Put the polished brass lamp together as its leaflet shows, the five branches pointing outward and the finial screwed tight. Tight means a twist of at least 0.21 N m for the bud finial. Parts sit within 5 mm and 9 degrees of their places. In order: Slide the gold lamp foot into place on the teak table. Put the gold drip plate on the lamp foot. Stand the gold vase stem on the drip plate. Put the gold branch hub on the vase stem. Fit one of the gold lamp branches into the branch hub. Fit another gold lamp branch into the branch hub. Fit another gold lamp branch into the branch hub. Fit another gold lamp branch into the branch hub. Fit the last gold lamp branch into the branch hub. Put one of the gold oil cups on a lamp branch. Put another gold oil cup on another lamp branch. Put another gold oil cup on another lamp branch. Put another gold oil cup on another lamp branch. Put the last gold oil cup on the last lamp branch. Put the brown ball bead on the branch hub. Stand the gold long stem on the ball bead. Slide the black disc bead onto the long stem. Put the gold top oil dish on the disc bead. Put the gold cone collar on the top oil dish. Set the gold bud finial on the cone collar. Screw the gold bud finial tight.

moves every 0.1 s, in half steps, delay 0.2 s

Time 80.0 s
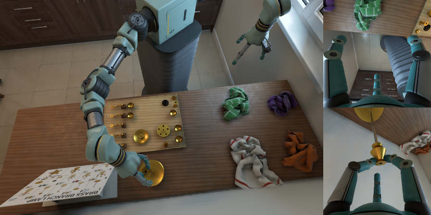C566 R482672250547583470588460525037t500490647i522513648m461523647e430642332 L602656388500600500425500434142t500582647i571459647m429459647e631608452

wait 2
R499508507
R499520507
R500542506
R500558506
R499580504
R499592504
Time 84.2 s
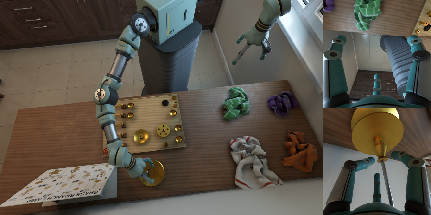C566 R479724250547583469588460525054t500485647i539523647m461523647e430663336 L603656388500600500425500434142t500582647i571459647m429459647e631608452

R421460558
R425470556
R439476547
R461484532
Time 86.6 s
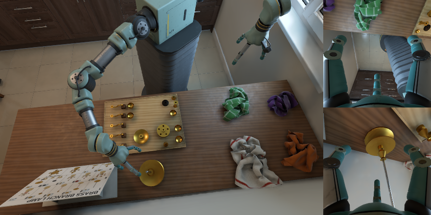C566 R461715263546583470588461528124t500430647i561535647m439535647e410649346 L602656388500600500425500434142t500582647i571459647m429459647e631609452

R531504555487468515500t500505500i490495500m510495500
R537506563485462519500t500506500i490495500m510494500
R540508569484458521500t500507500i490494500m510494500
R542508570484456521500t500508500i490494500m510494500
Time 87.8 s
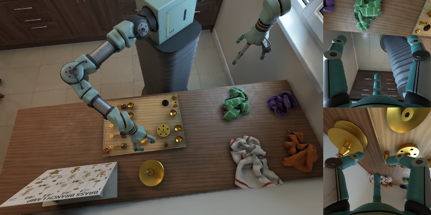C566 R480720293538589477555498583049t500461641i526515633m475515633e406641349 L602656388500600500425500434142t500582647i571459647m429459647e631609452

R545508573487452518500t500506500i493496497m507496497
R545512573487452515500t500495504i499500500m501499500
R543518571487452515500t500498499
R542532570488454513500t500502495
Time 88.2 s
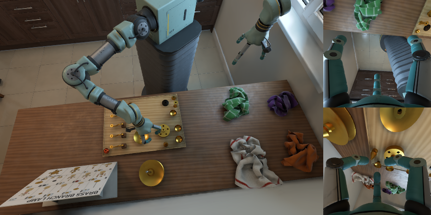C566 R487722304535591480531509595037t500469637i521512631m478512631e407645348 L602656388500600500425500434142t500582647i571459647m429459647e631609452

R540548566489456515500m499501501
R534564555492464512500t500503498
R525572541495474509500t500503499i499499499m501500499
R514568526496484504500t500501500i501500500m499500500
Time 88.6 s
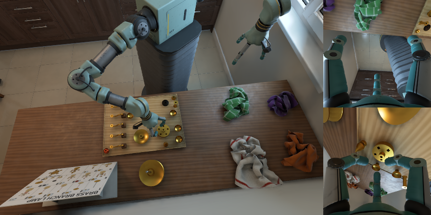C566 R493730315533593483506516598039t500471632i523514632m477513633e410653347 L602656388500600500425500434142t500582647i571459647m429459647e631608452

R505556515m499500500
R500536508i501500501
R499518504
hold
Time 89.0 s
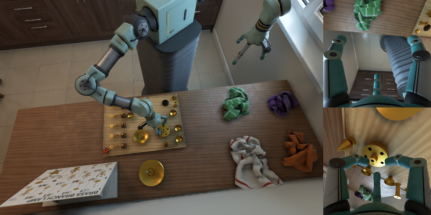C566 R495740318532593484498518598039t500472632i524514632m476513632e413660347 L602656388500600500425500434142t500582647i571459647m429459647e631608452

R500500503
hold
hold
R500496503
R500496503
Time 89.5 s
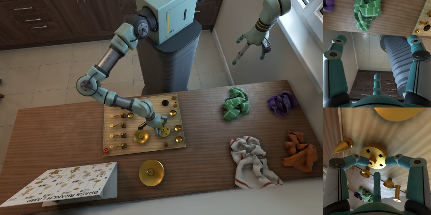C566 R495741318532593484498518598039t500472632i524514633m476513632e413660347 L602656388500600500425500434142t500582647i571459647m429459647e631608452

R501496501
R500496500
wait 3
Rt500477508m500501504
Rm489507504
Rt500480506m489507504
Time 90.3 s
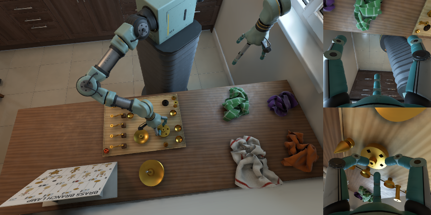C566 R495741317532593483498518598040t500471633i524514633m476514633e413660347 L602656388500600500425500434142t500582647i571459647m429459647e631608452

Rt500491503m489506504
Rm493504503
Rt500497502m494503503
Rt500496502m495503503
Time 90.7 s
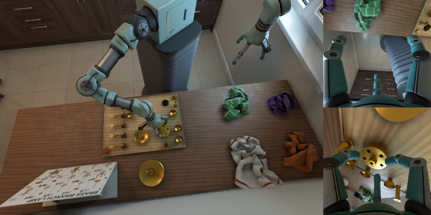C566 R495741317532593483498518598065t500447642i524514633m465521638e413660347 L602656388500600500425500434142t500582647i571459647m429459647e631608452

Rt500493503m495503503
Rt500491503m495503502
Rt500493502m495503502
Rt500496501m495503502
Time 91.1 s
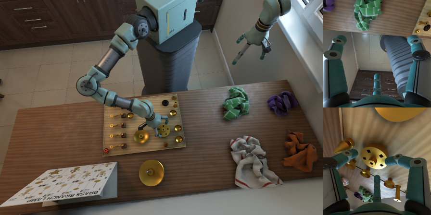C566 R495741317532593483498518598075t500441645i524514633m458524642e413660347 L602656388500600500425500434142t500582647i571459647m429459647e631608452

Rm496502502
Rm496502502
Rm495503502
Rm495503501e505496494
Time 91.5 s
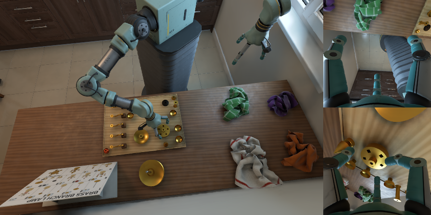C566 R495741317532593483498518598083t500435647i524514633m452528645e413660347 L602656388500600500425500434142t500582647i571459647m429459647e631608452

Rt500499500m495503501e507486490
Rm495503501
Re511480485
Re511478485
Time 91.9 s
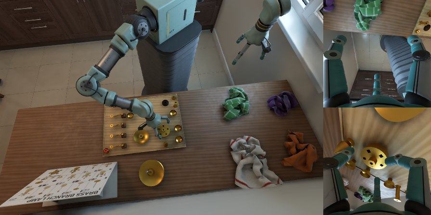C566 R495741317532593483498518598089t500434647i524514633m445532647e413659346 L602656388500600500425500434142t500582647i571459647m429459647e631608452

hold
Re512482487
Re512482487
Re513480485
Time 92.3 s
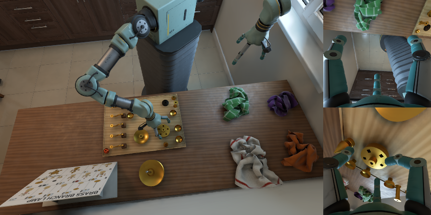C566 R495741317532593483498518598090t500434647i524514633m443533647e414655344 L602656388500600500425500434142t500582647i571459647m429459647e631608452

hold
Re511482488
Re515482487
hold
